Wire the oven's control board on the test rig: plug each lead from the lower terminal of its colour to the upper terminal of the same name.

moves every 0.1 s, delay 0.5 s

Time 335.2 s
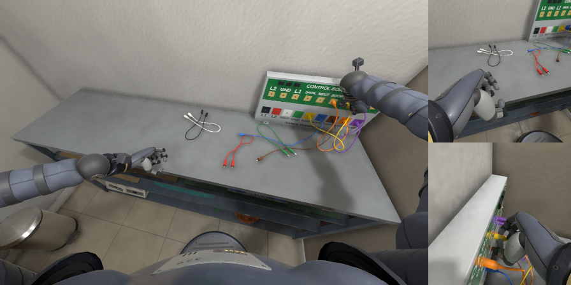C552 R654604382516586548595500469002t515534606i518557608m506546562r490543556l478542550e621552288 L453626318557582492485500401013t517473607i517433607m507456574r490460566l478461560e364558251 E498552

hold
hold
Rt507517491i504483489
Rt506515493i503485491
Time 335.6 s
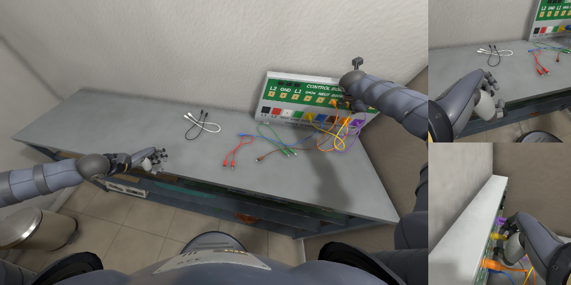C552 R654604383516586548595500468002t515534606i518557608m506546562r490543556l478542550e620552289 L453626318557582492485500401013t517473607i517433607m507456574r490460566l478461560e364558250 E498552

Rt506513493i503486491
Rt506512494i503487492
Rt506512495
R499500504t505509496i502491495
Rt501503499i501497499
R499500504t499499500i500501500
Rt499498500i499502500
Rt500496500i500503500
Rt500495501i500503500
Rt501497500i500506499m500499505r500498504l500498504
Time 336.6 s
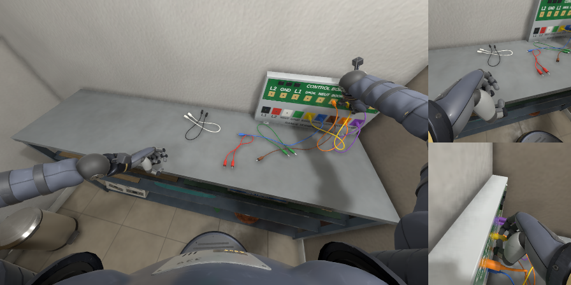C552 R654604383516586548595500468002t516534606i518557608m506546562r490543556l478542550e621552289 L453626318557582492485500401013t517473607i517433607m507456574r490460566l478461560e364558251 E498552

Ri499505499m500499506r500499504l501497504
R499498498t502498500i499505499m500500506r500498507l500499504
R496493491499499500500t501497500m500500506l500500502
R493486484499498500500t502497500i500501500m500499505r500500504l500500502
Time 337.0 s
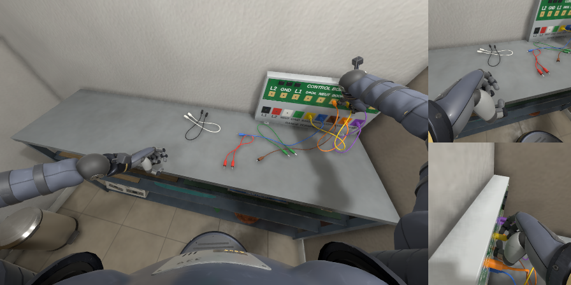C552 R654604384516586549595500468007t515531606i518561609m506546562r490543556l478542550e620552289 L452626318557582491485500401013t517473607i517433607m507456574r490460566l478461560e364558250 E498552

R490484482498492500500t501498500m500499504r500500502
R489486484497486501500r500500502l501500502
R490490488496483501500t499500500
R490493493495482500500r500500502l500500502
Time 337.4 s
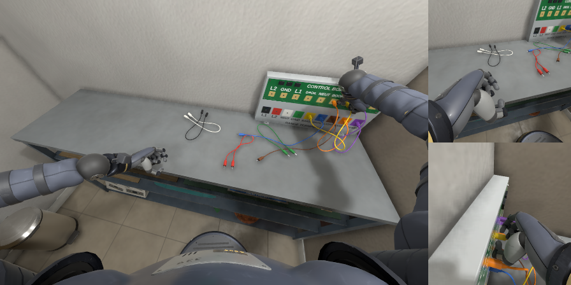C552 R653604383516586548595500469012t517529606i517567608m506545569r490541562l478540555e620552288 L453626318557582491485500401013t517473607i517433607m507456574r490460566l478461560e364558250 E498552

R490494495495481500500l500500502
R491495495496481500500
R491495494496482500500e507495485
R491495494495482500500l501499501
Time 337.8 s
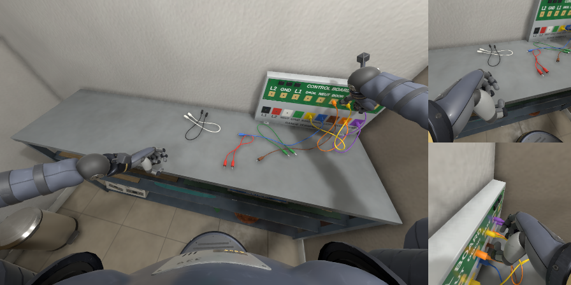C552 R649598376509588547598500482014t518526606i517567608m506544574r490540565l478540557e627550280 L453626318557582492485500401013t517473607i517433607m507456574r490460566l478461560e364558250 E498552

R490495495495481499500
R490496494496482499500
R489495494496482499500
R490495493496482498500
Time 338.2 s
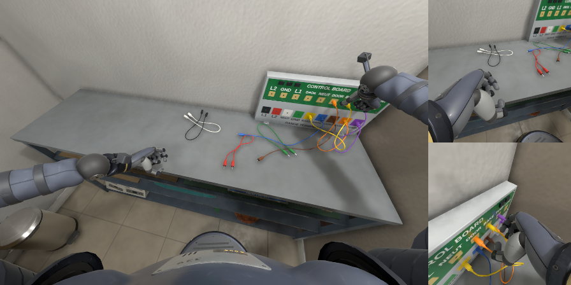C552 R644596374497591542599499510014t517527606i517567608m506544574r490541566l478540559e631549271 L453626318557582491485500401013t517473607i517433607m507456574r490460566l478461560e364558250 E498552

R489495493496481498500
R489496493496481498500
R489496493496482497500
R489496493497482497500
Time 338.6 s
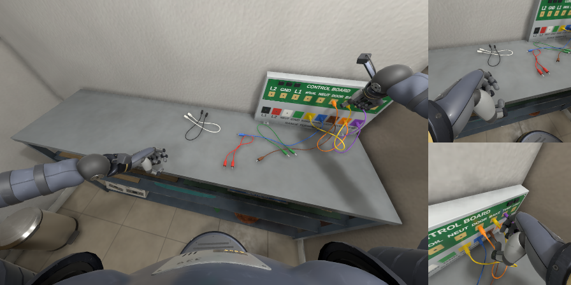C552 R640594371488594533593500536014t517527606i517567608m506544574r490540566l479539560e634548266 L453626318557582491485500401013t517473607i517433607m507456574r490460566l478461560e364558250 E498552

R488496492497482497500
R488496492497482497500
R489496492497481497500
R488497492497481497500
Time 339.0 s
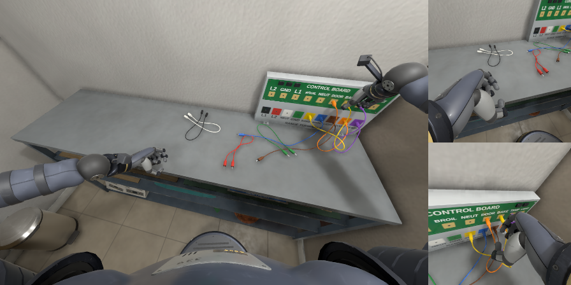C552 R635592368483596524581500558014t517527606i517567608m506544574r490540566l479539560e635548261 L453626318557582491485500401013t517473607i517433607m507456574r490460566l478461560e364558250 E498552

R488497492497482496500
R488496492498482496500
R489497492498482496500
R489497492499481496500
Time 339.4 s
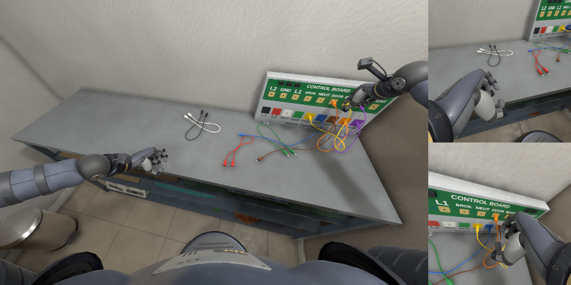C552 R630591364483597514560499580014t517527606i517567608m506544574r490540566l479539560e636548258 L453626318557582492485500401013t517473607i517433607m507456574r490460566l478461560e364558250 E498552

R488497492499481496500
R488497492499482496500
R488498492499482495500
R488498492500482495500
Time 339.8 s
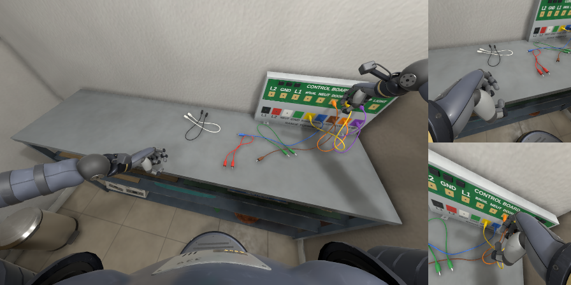C552 R625589361485599507539500592014t517527606i517567608m506544574r490540566l479539560e637548255 L453626318557582491485500401013t517473607i517433607m507456574r490460566l478461560e364558250 E498552

R488498493500481496500
R488498493500481496500
R488498493500482496500
R488499493501482496500
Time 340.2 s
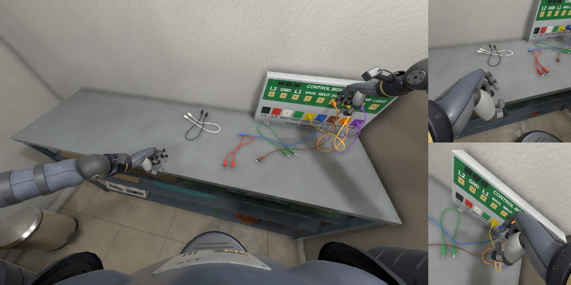C552 R620588357490600502513500599014t517527606i517567608m506544574r490540566l479539560e637549254 L453626318557582492485500401013t517473607i517433607m507456574r490460566l478461560e364558250 E498552

R488499494501482496500
R488499494501482496500
R488499494502482496500
R488500494502481496500
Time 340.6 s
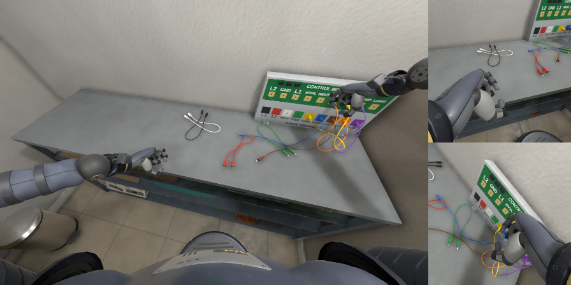C552 R615587354498600500482500598014t517527606i517567608m506544574r490540566l479539560e637549253 L453626318557582492485500401013t517473607i517433607m507456574r490460566l478461560e364558250 E498552

R489500495502481496500
R488500495503482497500e500496501 Le499500500
R488500495503482497500
R489499496503482497500
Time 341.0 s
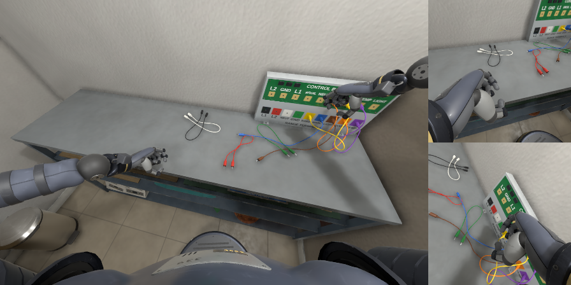C552 R610587351504600502456500590014t517527606i517567608m506544574r490540566l479539560e638549253 L453626318557582492485500401013t517473607i517433607m507456574r490460566l478461560e364558250 E498552

R488501497503482497500
R489502497503482497500
R489503497503481498500
R490502497504481498500
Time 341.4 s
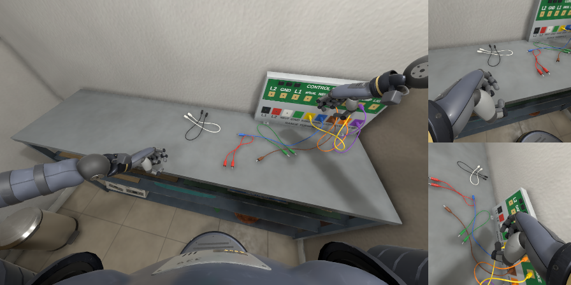C552 R605587349508599508433500574014t517527606i517567608m506544574r490540566l479539560e637548253 L453626318557582492485500401013t517473607i517433607m507456574r490460566l478461560e364558250 E498552

R490502498504482498500
R490503499504482499500
R490504499504482499500
R491504500504482499500
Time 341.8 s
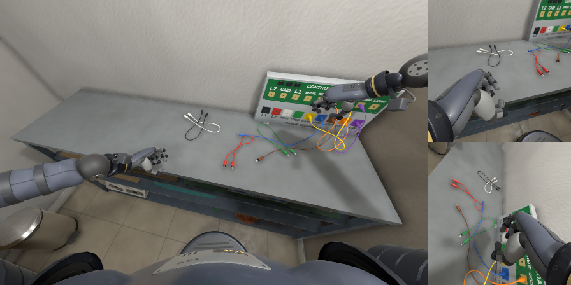C552 R600587348510598515416501554014t517527606i517567608m506544574r490540566l479539560e637548255 L453626318557582492485500401013t517473607i517433607m507456574r490460566l478461560e364558250 E498552

R491505500504481499500
R492505500504481500500
R493506500504482500500
R493507501505482500500
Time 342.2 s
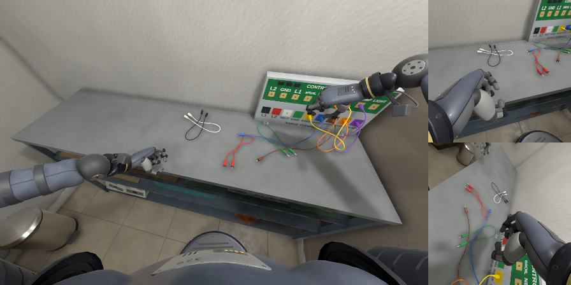C552 R596588348508597522405500532014t517527606i517567608m506544574r490540566l479539560e637548257 L453626318557582492485500401013t517473607i517433607m507456574r490460566l478461560e364558250 E498552

R494507501505482500500
R495508500504482501500e495499510
R496509500504481501500
R497510501504482501500
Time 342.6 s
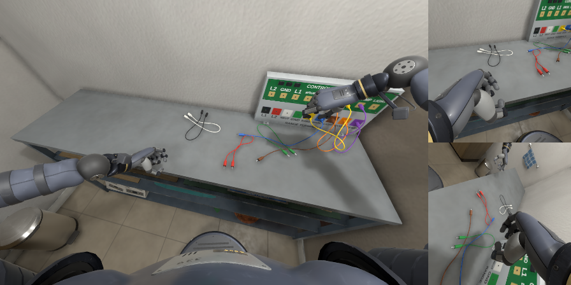C552 R592590348500595530400500501014t517527606i517567608m506544574r490540566l479539560e636549260 L453626318557582492485500401013t517473607i517433607m507456574r490460566l478461560e364558250 E498552

R496514501504482502500
R497519501504482502500
R498533501503487501500
R499546501501493501500
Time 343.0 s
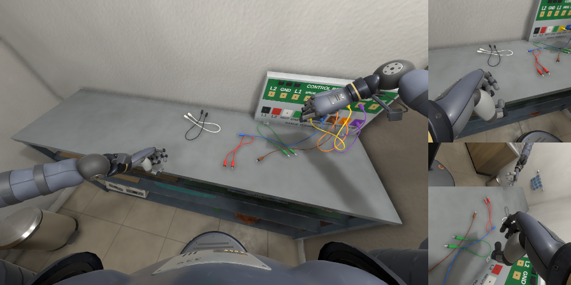C552 R589593348491593536403500474014t517527606i517567608m506544574r490540566l479539560e634549265 L453626318557582492485500401013t517473607i517433607m507456574r490460566l478461560e364558250 E498552

R500551501e496511507
R501547500
R500528500
R500510499
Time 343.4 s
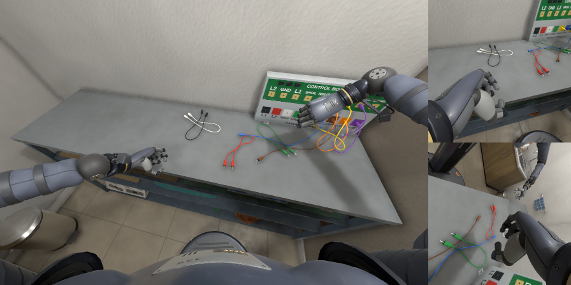C552 R587599349480591537412500452014t517527606i517567608m506544574r490540566l479539560e632551270 L453626318557582492485500401013t517473607i517433607m507456574r490460566l478461560e364558250 E498552

R500500500
hold
R500502500
R500513500
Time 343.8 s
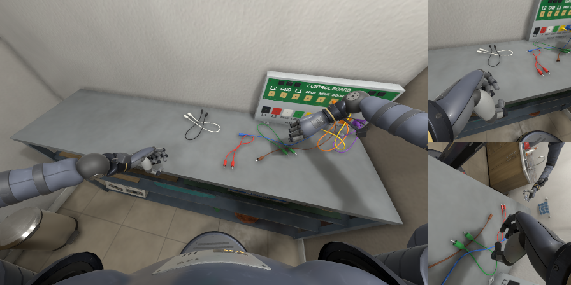C552 R587621349477590536416500447014t517527606i517567608m506544574r490540566l479539560e630556273 L452625318557582492485500401013t517473607i517433607m507456574r490460566l478461560e364558250 E498552

R500525500
R500525500
R500518500
R500509500
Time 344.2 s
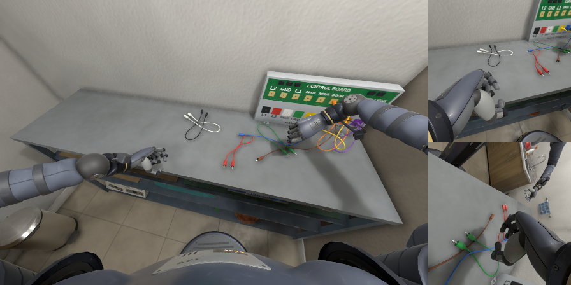C552 R587621349477590537415500447014t517527606i517567608m506544574r490540566l479539560e630557274 L453625318557582492485500401013t517473607i517433607m507456574r490460566l478461560e364558250 E498552

hold
hold
hold
hold
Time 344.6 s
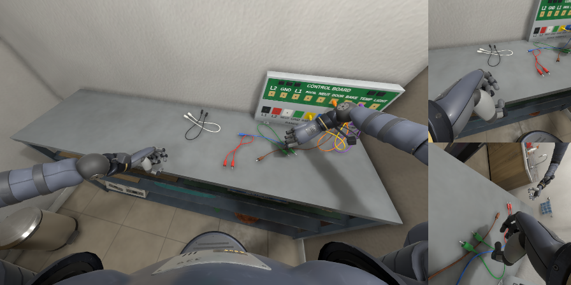C552 R587630349477590537415500447014t517527606i517567608m506544574r490540566l479539560e629559275 L452625318557582492485500401013t517473607i517433607m507456574r490460566l478461560e364558250 E498552

Rt499492501i499508500
Rt498486505i498514505
Ri498512504
hold
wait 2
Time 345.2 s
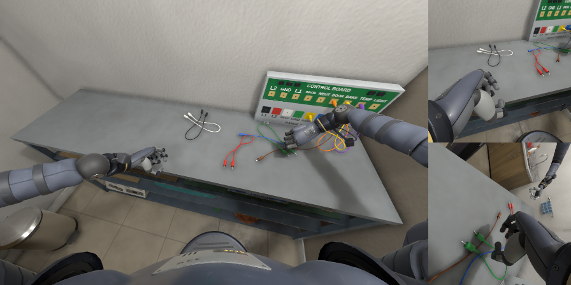C552 R587632349477590537415500447014t517526606i517567608m506544574r490540566l479539560e629560275 L453625318557582492485500401013t517473607i517433607m507456574r490460566l478461560e364558250 E498552

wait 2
R497507498
R494515497
R492520497500499500500
R493520498
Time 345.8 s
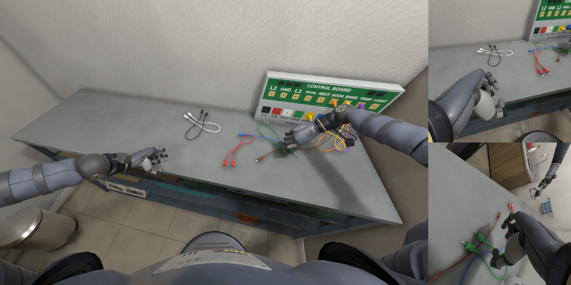C552 R587632349477590537415500447035t515513611i515581612m506544574r490540566l479539560e629560275 L453625318557582492485500401013t517473607i517433607m507456574r490460566l478461560e364558250 E498552

R495521498
R497520498e496505504
R498517498
R499512499
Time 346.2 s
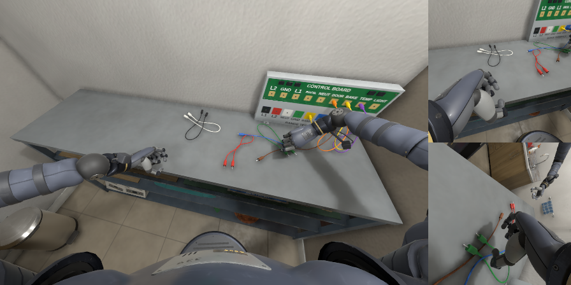C552 R585636348477590537415500447035t515513611i515581612m506544574r490540566l479539560e628562276 L453625318557582492485500401013t517473607i517433607m507456574r490460566l478461560e364558250 E498552

R500507500
R499502500
R497500498
R496499497
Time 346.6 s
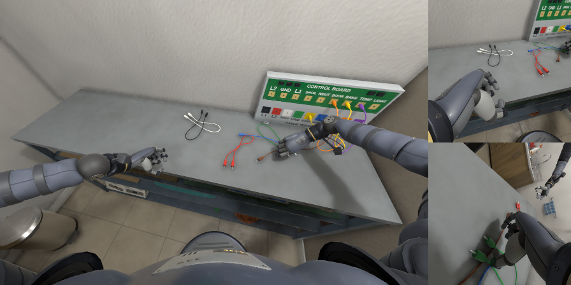C552 R583645347477590536416500446035t515513611i515581612m506544574r490540566l479539560e627565277 L453626318557582492485500401013t517473607i517433607m507456574r490460566l478461560e364558250 E498552

R494499496
R493500496
R493500495
R493500495
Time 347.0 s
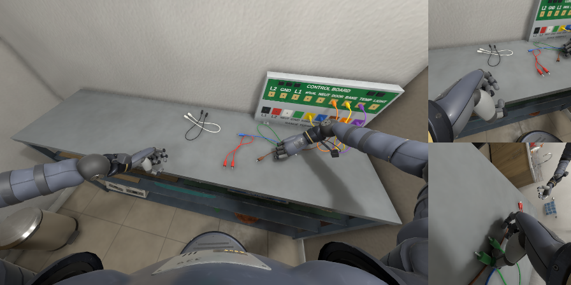C552 R583648347477590537416500446035t515513611i515581612m506544574r490540566l479539560e626567278 L453626318557582491485500401013t517473607i517433607m507456574r490460566l478461560e364558250 E498552

R493500495
R495500496
R497500498
R499498500
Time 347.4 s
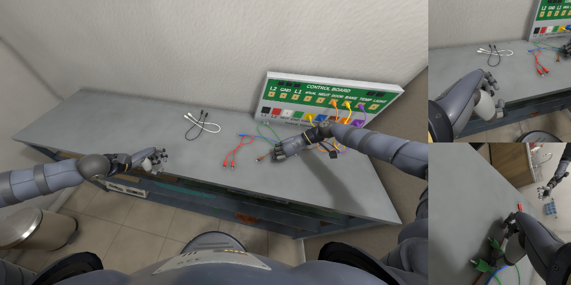C552 R580648346477590537416500446035t515512611i515581612m506544574r490540566l479539560e626567277 L453626318557582491485500401013t517473607i517433607m507456574r490460566l478461560e364558250 E498552

R501489501
R503478502
R506472503
R508472505t501504496i501496496e504488496
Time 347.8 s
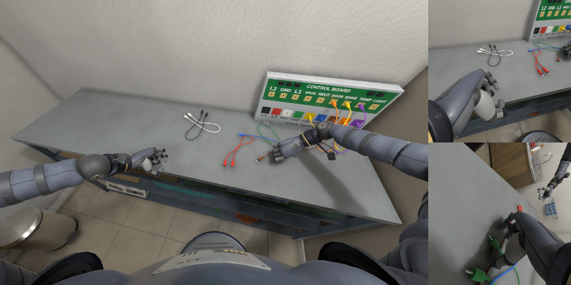C552 R578648344477590537416500446035t515512611i515581612m506544574r490540566l479539560e627566276 L453626318557582492485500401013t517473607i517433607m507456574r490460566l478461560e364558250 E498552

R508476505t502512495i502489496e502489500
R508481505i502489497
R505490503t501509498i501494499
Rt500501500i500496500
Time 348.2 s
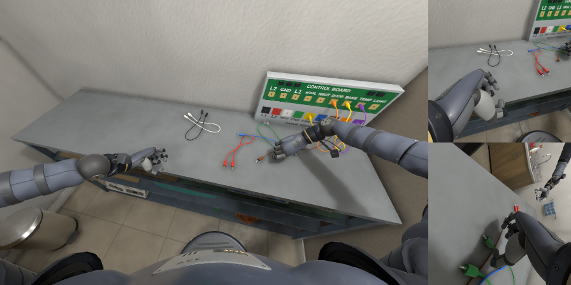C552 R578641344477590537416500446035t515513611i515581612m506544574r490540566l479539560e628565275 L453626318557582491485500401013t517473607i517433607m507456574r490460566l478461560e364558250 E498552

R500500500t500499500
hold
Rt500503500i500499500
Rt500502499i501497499r500500499
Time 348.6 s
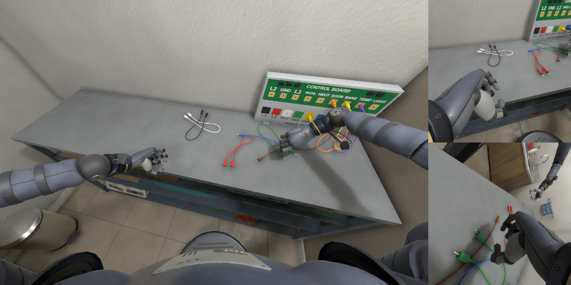C552 R582632347477590537416500446019t517523607i517570608m506544574r490540566l479539560e629561274 L453626318557582492485500401013t517473607i517433607m507456574r490460566l478461560e364558250 E498552

Rt500503500i500499500
Rt500502499i500497499
Rt500501500i499501500
Ri500501500
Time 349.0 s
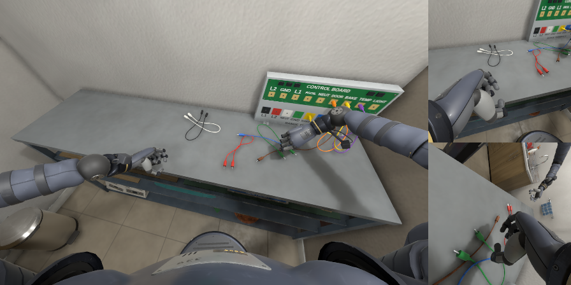C552 R582632347477590537416500446017t517523607i517568608m506544574r490540566l479539560e629560274 L453626318557582492485500401013t517473607i517433607m507456574r490460566l478461560e364558250 E498552

R500502500
R500511500500504500500
R500520501500509500500
R500524500500509500500
R500524500501506500500
R500521500501503500500
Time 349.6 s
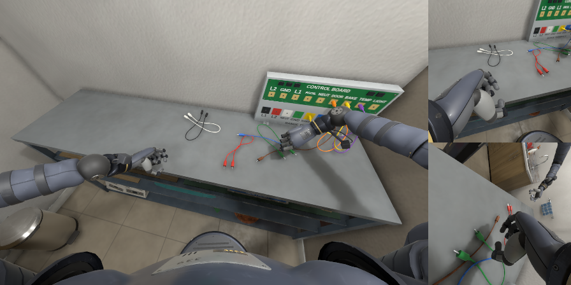C552 R582632347477590537416500446013t517527606i517567608m507544574r490540566l479539560e629560274 L453626318557582492485500401013t517473607i517433607m507456574r490460566l478461560e364558250 E498552

R500517500500501500500
R500513501
R500510501
R499505501
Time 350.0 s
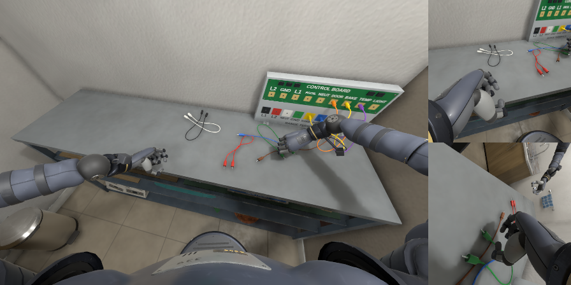C552 R582639347480590538411500454013t517527606i517567608m507544574r490540566l479539560e629563274 L453626318557582492485500401013t517473607i517433607m507456574r490460566l478461560e364558250 E498552

hold
hold
Rt500504500i500496500
Rt501505500i501495500
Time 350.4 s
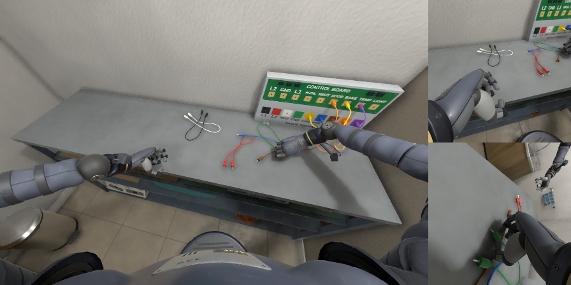C552 R582648347481590539410500457013t517527606i517567608m507544574r490540566l479539560e628566275 L453626318557582492485500401013t517473607i517433607m507456574r490460566l478461560e364558250 E498552

hold
Ri500495500
Rt500501500i500495500
Rt500502500i501495500
Rt500503500i501495500
